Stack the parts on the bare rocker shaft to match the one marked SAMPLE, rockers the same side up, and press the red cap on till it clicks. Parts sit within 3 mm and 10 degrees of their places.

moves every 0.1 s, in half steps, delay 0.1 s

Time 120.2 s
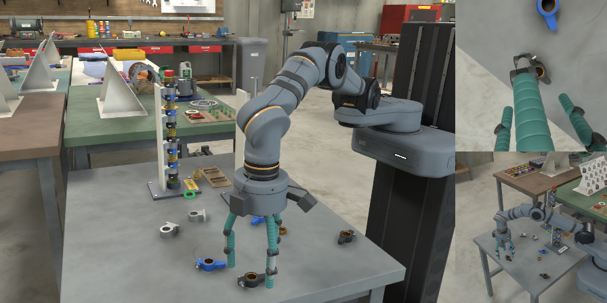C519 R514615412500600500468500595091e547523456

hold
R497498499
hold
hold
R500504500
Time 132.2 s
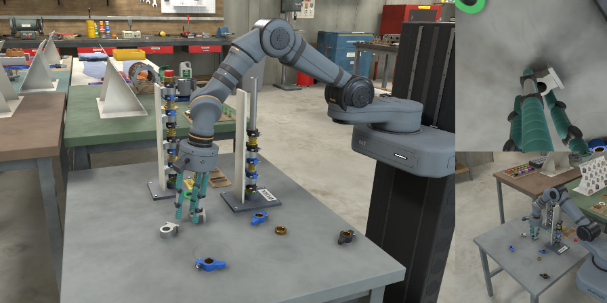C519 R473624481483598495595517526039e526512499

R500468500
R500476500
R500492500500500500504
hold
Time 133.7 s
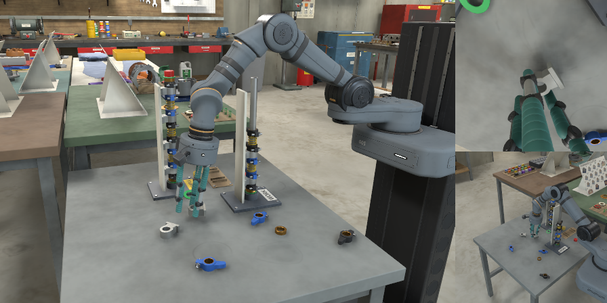C519 R474620481483598495595518526038e528509499

R500478500e500480504
R500462500e501464502
R500450500e503456501
R500452500e503456501
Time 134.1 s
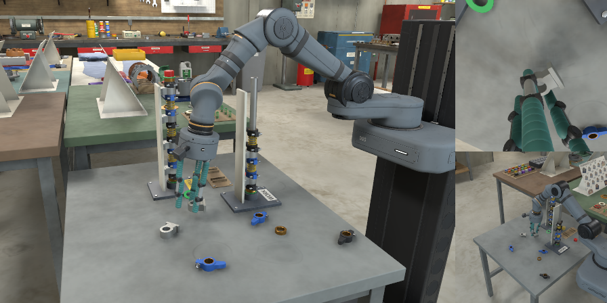C519 R474615481483598495595518526038e528504500

R500456500e501460502
R500462500e500462500
R500464500e500464500
R502466499e499466498
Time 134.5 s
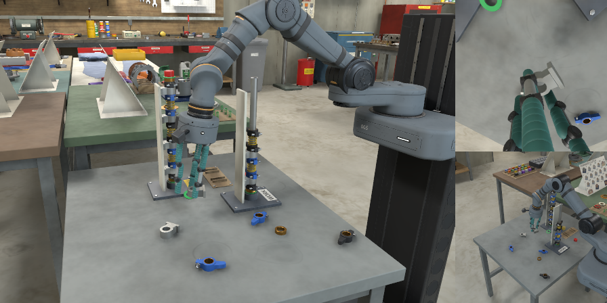C519 R473605481483598495595518526038e529495500

R500466500e500466500
R500466500e498466501
R500470500e496466500
R500482500e495476498
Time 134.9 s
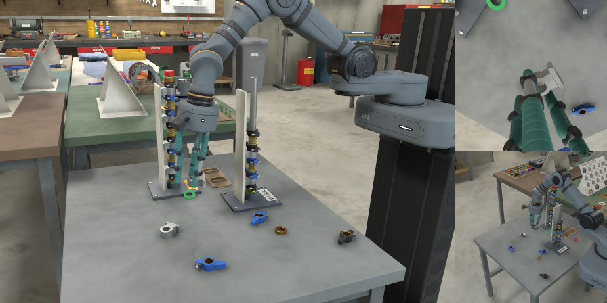C519 R474597481483598495595518526038e529487500

R500494500
hold
hold
hold
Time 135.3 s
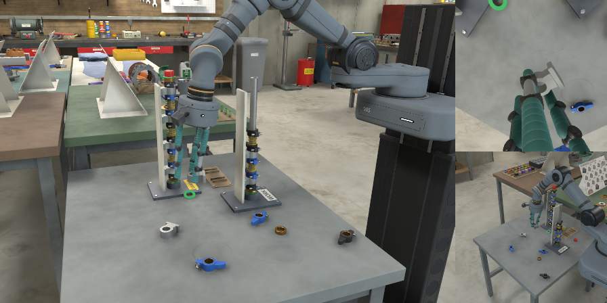C519 R474595481483598495595518526038e528484500

hold
hold
R515474509501470502500
R529446518499438503500
R542424526496420502500
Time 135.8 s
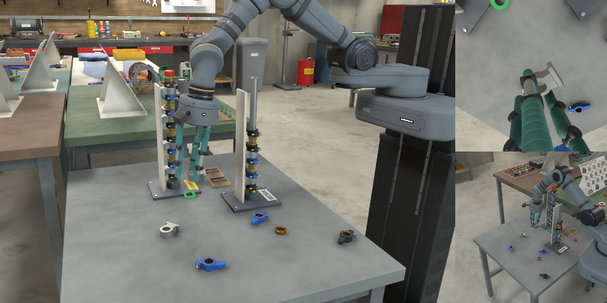C519 R475593482483598494592518535038e529482501

R547416528494410501500
R546414526494406501500
R546412526495404498500
R543412525497404497500
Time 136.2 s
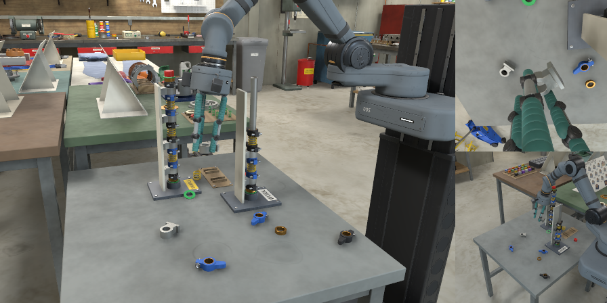C519 R484575488487598482551522583038e539470515

R538412523498404496500
R534412522498404496500
R533416521500404496500
R533420521501404497500
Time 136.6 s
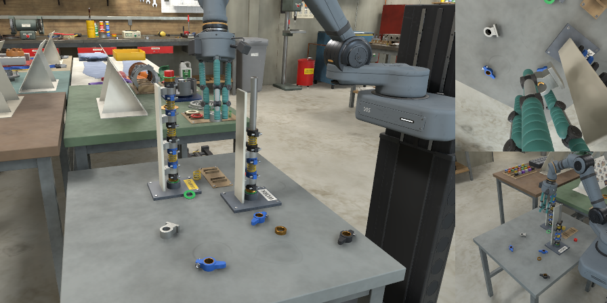C519 R493556493503597477482523596038e544466524

R535426520502404499500
R543436523502404499500
R551446526503404501500
R555452531503404501500
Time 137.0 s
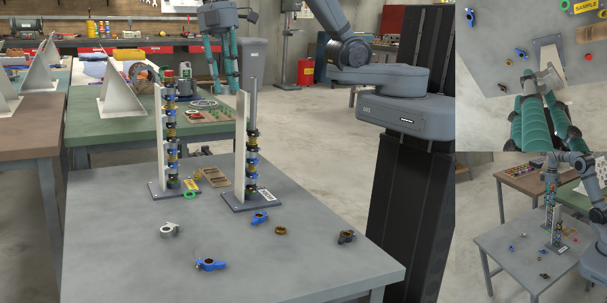C519 R501540498516598486422521559038e545465523

R556458533503404501500
R550464531502408499500
R545470528502414499500
R534482524502428499500
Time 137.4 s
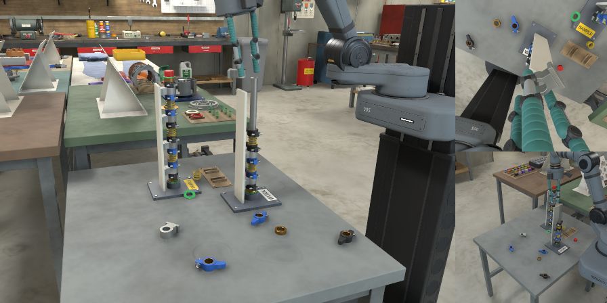C519 R512530505518598500402518494038e554461524

R524492520502446499500
R510498513500470500500
R502498504
hold
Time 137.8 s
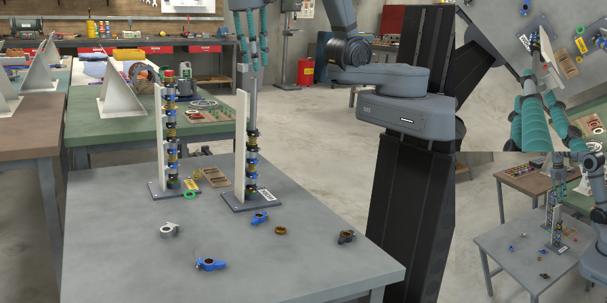C519 R517528509515599508413517455038e560458525

hold
hold
R500500500
hold
hold
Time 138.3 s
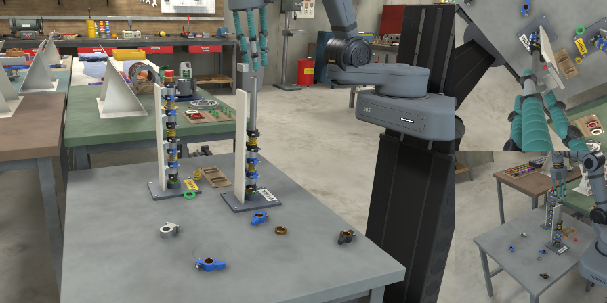C519 R517528509515598508413517455038e560458525

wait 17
R501502502
R508506509500496500500
R514510518500494500500
R514512518500496500500
R510512513500498500500
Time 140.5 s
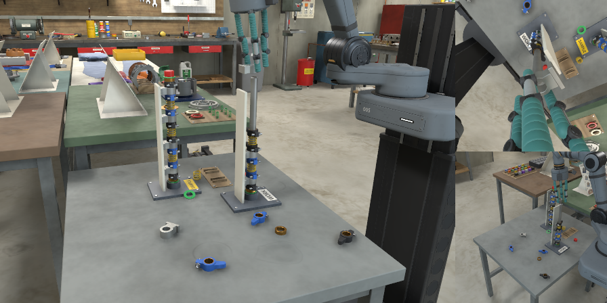C519 R519529511515598508414517452038e562457527

R504514505
R501514502
R500520500
R500528500
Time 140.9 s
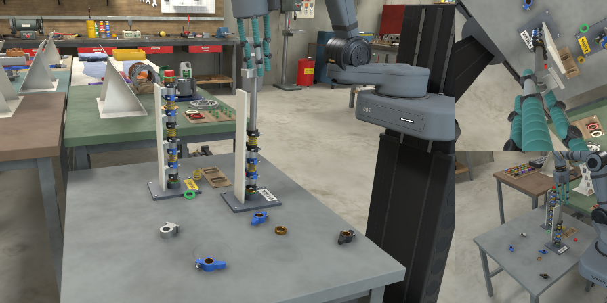C519 R520532513515598509414518452038e563457528

R500544500500498500500e492506508
R500558500499498503500
R500550500494500511500
R500534500489500520500
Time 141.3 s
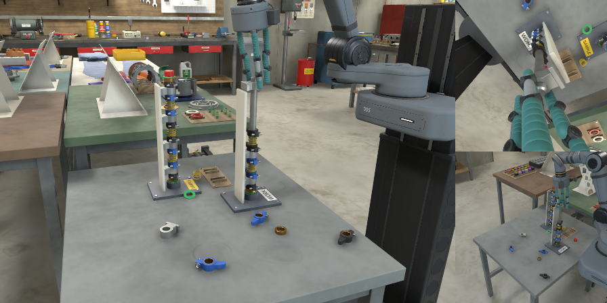C519 R520542513515598509415517451038e562458529

R503524501483500527500
R502522499482500529500
R500528500482500529500
R499532498482498529500
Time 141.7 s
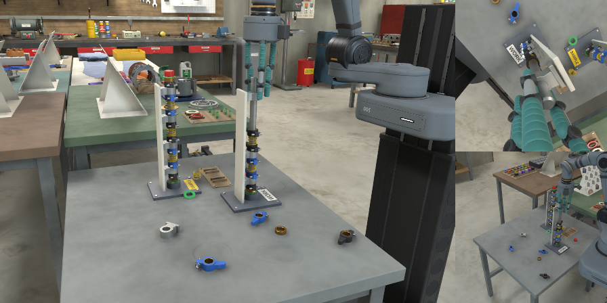C519 R521549513495600498413494451038e574454538

R499534498484498529500
R499538498485498526500
R499554498490500517500
R499568498e460512493
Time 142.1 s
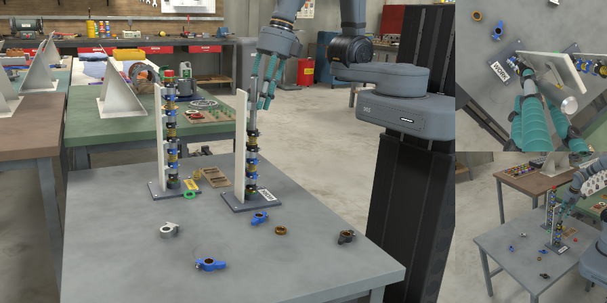C519 R521557513471594484418467453038e585453545

R499564498501498497500e452516490
R499546498e463516490
R499522498e482508495
hold
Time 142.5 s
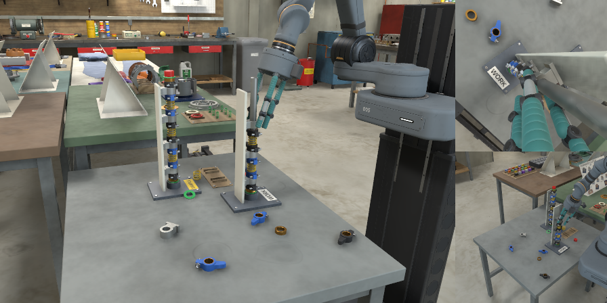C519 R521570513470594483419465454038e577456543

hold
hold
hold
hold
hold
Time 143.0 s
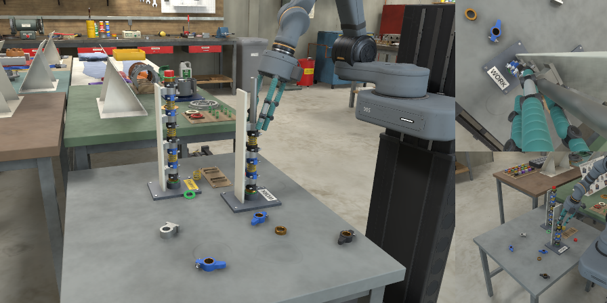C519 R521570513469594483419465454038e577456543

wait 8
R499502498500500500512
hold
hold
R500500500
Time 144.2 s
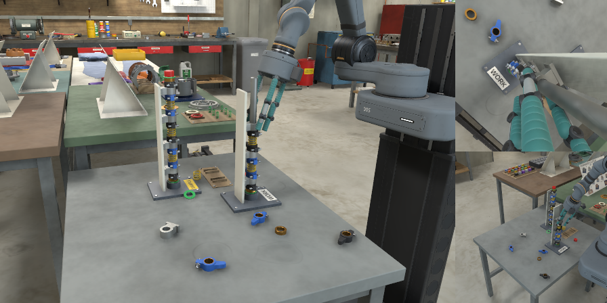C519 R521571513469594483419465453046e577456543

hold
hold
R513492505503500497500
R534478514506500489500
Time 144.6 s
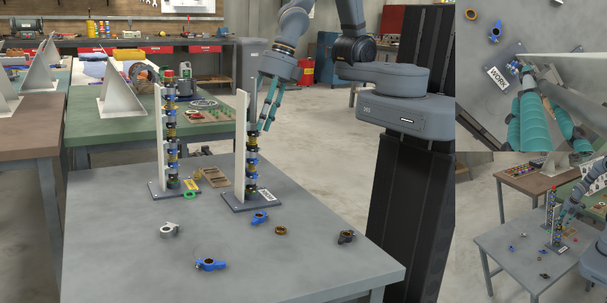C519 R521570513470594483419465453050e577456543

R549476514508504483500
R554488505510512483500
R546512485511528480540e490504478
R530536459510548478500e452514444
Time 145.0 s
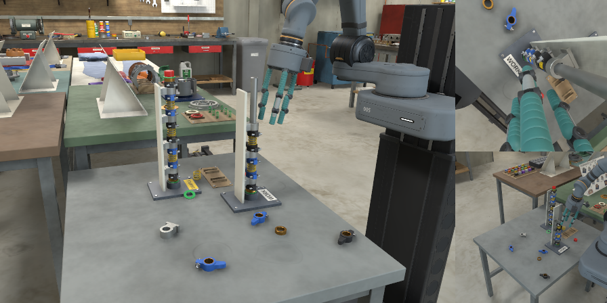C519 R532567515480597490412478458050e583454544

R520556435506564478500
R508564414503578481500
R497566403500584485500
R483564396498586490500
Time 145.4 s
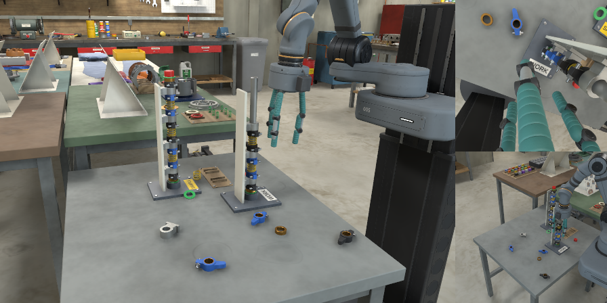C519 R535579499494600501400494507074e569459527

R469562393497584493500
R458558394493578494500
R450554393491572495500
R442550396489566496500
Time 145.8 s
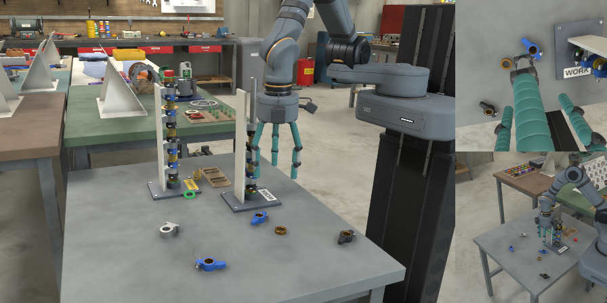C519 R528593476502600501423501564090e553471504

R434548398490562498500
R426544399488558498500
R420540400489552500500
R417536403489550500500
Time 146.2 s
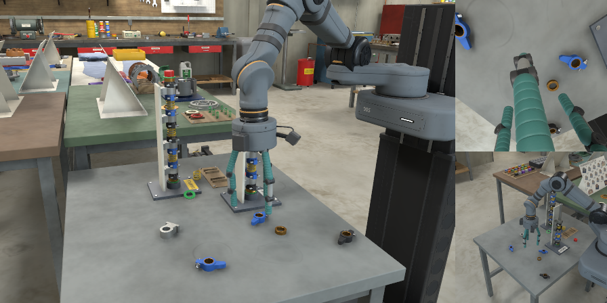C519 R514604453505600493461508592090e541486489

R416534408488546503500
R416534412489544505500
R425528423491538504500
R439522439493530503500
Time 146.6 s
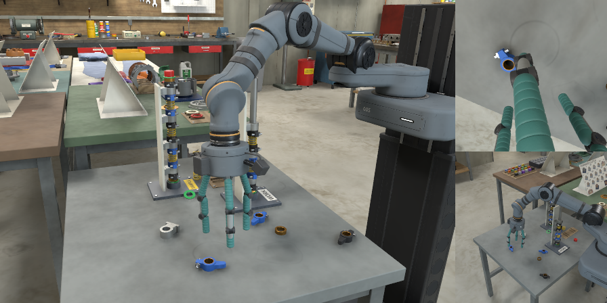C519 R497611434503599486494514599090e532503477

R458512459493520505500
R479504483
hold
hold
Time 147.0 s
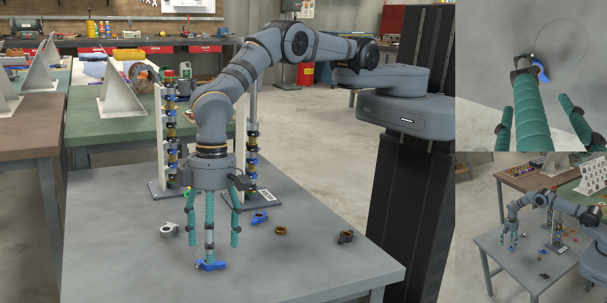C519 R491614426500599484506516598090e530512472

hold
hold
R497520497
R495540493
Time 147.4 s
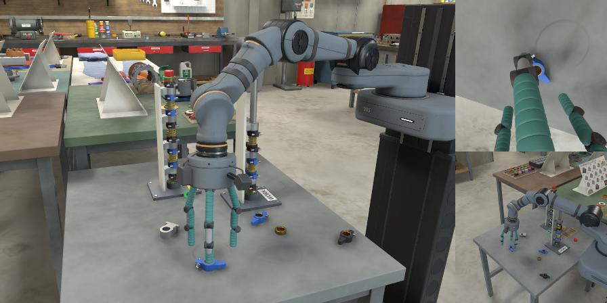C519 R490614426499599483506517598090e530512472

R496546491
R497538493
R498526496
R499516498500502500485
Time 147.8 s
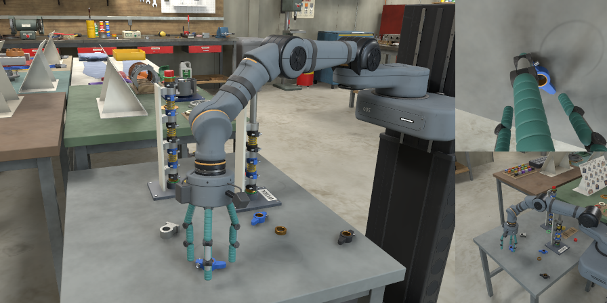C519 R490623425499599483506517598090e529520470

Re501512502
hold
hold
hold
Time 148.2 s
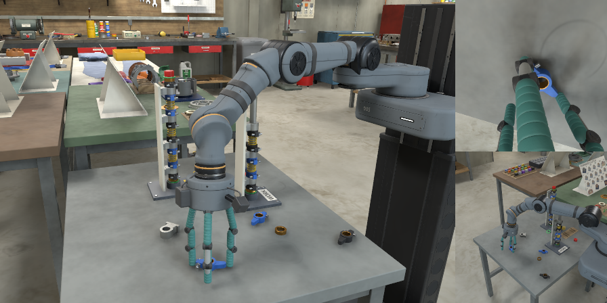C519 R490625425499599483506517598079e529523470

hold
R500496500500500500493
R501470502
R504438505498496501500
R518410521498488501500
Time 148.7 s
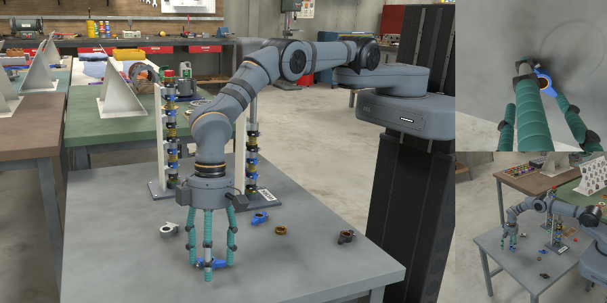C519 R490622425499599483506517598078e529520470

R533396540499480498504
R543394553499474498500
R550398561498470496500
R555402566498466496500
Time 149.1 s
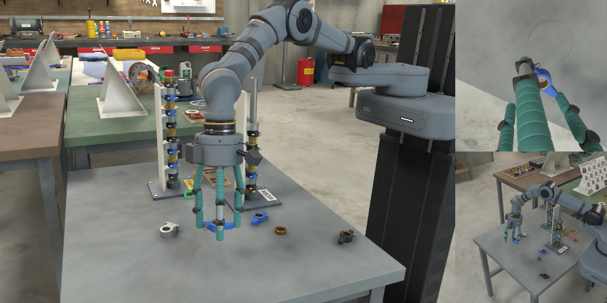C519 R495601432500598481493519598078e533498480

R554406570500464496500
R555406572500464496500
R555406572500462496500e541438569
R553406573502460495500
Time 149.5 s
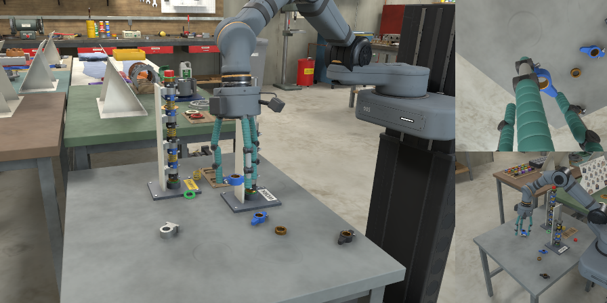C519 R507580447505598480467520592078e542478495

R548406575503458497500
R544406577503456497500
R542406578503452497500
R538408582504448498500
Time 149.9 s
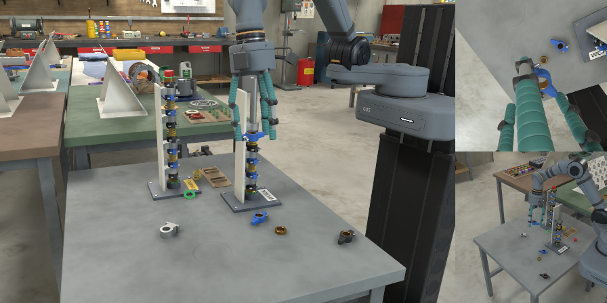C519 R518559464511598483440520578078e553466510

R533410586504442498500
R526412591504434498500
R517416595504426500500
R502424595504418498500
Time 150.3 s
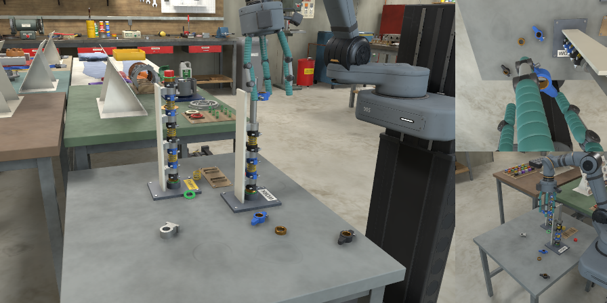C519 R525539483516598491412518544078e562458522

R486436589503412497500
R469460579501416497500
R461482567502424499500
R469506550502436499500
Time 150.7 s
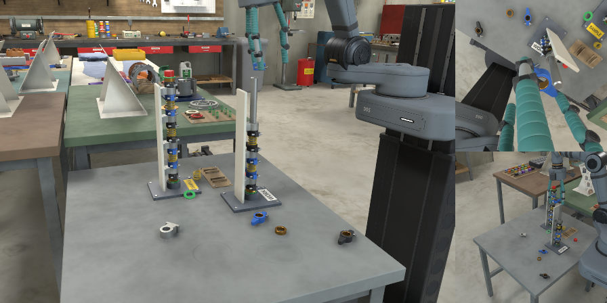C519 R523526502517598502403517483078e563458527

R481522537503450501500
R489518520503472501500
R496506506
hold
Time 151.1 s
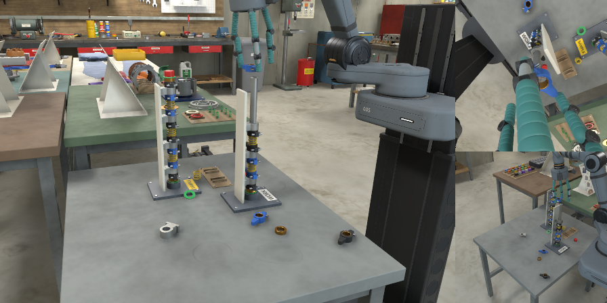C519 R518528511515598509416518449078e560459528

hold
hold
hold
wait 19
R508504509
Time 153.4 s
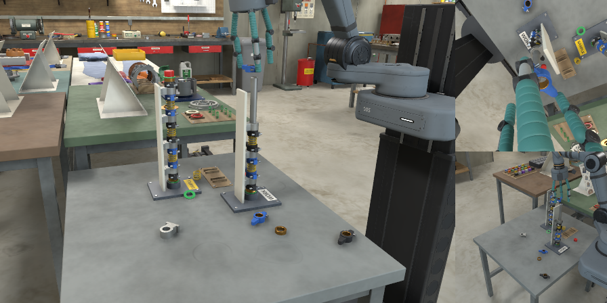C519 R518528511515598509416518449078e560459528

R515510520
R514512518498502501500
R509510511
R504510505
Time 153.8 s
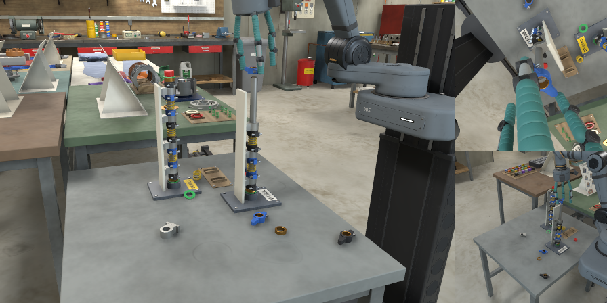C519 R520530514515598509415517450078e563458531

R501514502
R500522500
R500530500499500503500
R501534502494500511500
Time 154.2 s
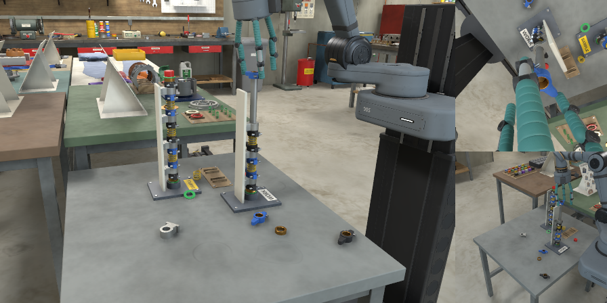C519 R521534515515598509415518450078e563458531

R503536501487500521500
R503538501483500527500
R503544501481500532500
R501554502479500533500
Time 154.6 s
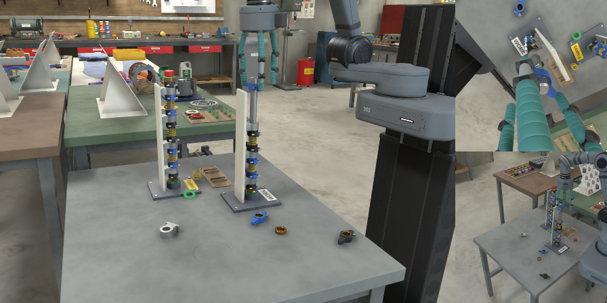C519 R521543515501600502414502449077e572455537

R503562501479500531500
R501568502483500527500
R503570501487500521500e505506515
R503560501494500511500e487510506
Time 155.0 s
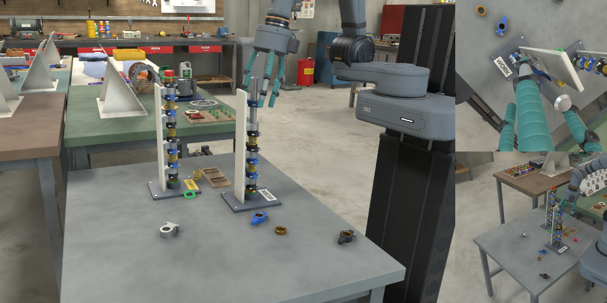C519 R521557515477596487417474451076e582454545

R503544501
R503524503
R503510503
hold
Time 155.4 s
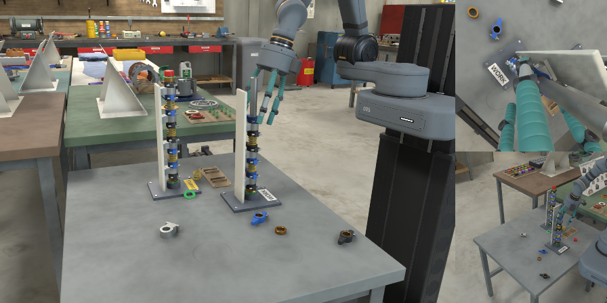C519 R521567514472595484419468452076e579455545

hold
R503502503499500498520
hold
hold
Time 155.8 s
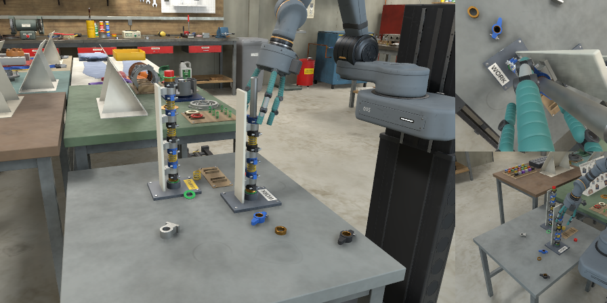C519 R521567515472595484418468452078e579456546

hold
R499500498
hold
R505486502502500499500
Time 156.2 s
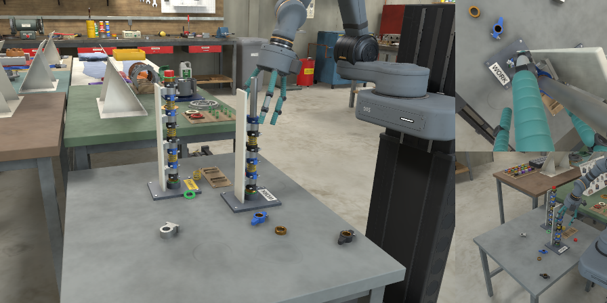C519 R521567515472595483418468452096e579456546

R516462506505500496500
R532458514506500489500
R549476522510504483500
R541500539510518483460
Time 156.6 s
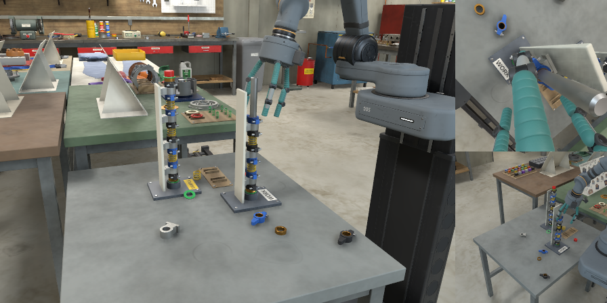C519 R525561516476596486417472451096e584454548

R514524562507540486460
R487544580503564488460
R462556584503582488460
R440564572501590487466
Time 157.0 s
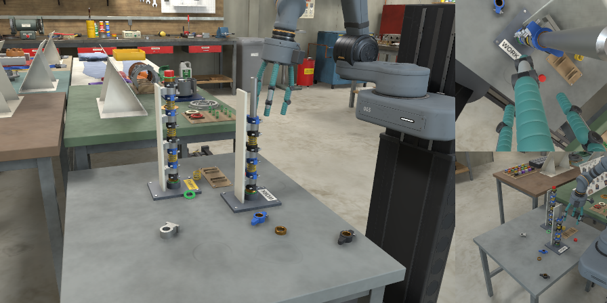C519 R529565529485599496404484477079e582454548

R425568554499592487500
R418570542499592487500
R415570535498592490500
R414570528495594493500
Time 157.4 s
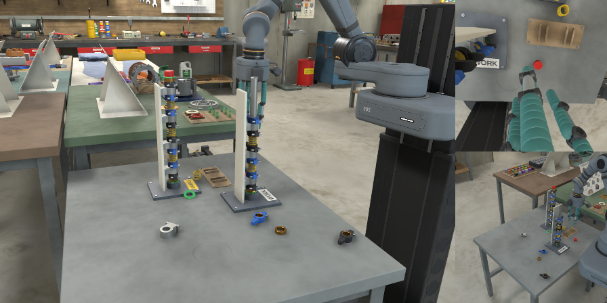C519 R513580542497600501411496545046e557464547

R415568526491594495500
R418568522489592496500
R418568516488592498500
R418566507490590502500
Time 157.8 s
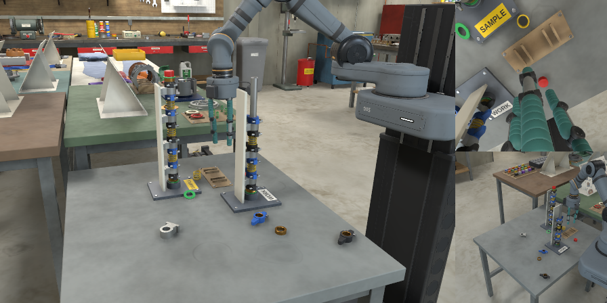C519 R495595548504600495462506592045e535481551

R422564501489588505500
R431556497490578507500
R444544496492562506500
R461528495496540506500
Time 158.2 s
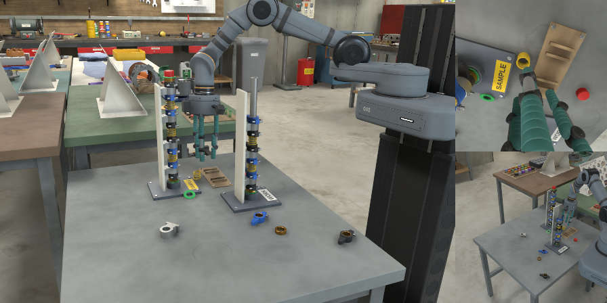C519 R479609549498599486526515595045e524497555

R481512495
Re508504503
R499498498499500503500
hold
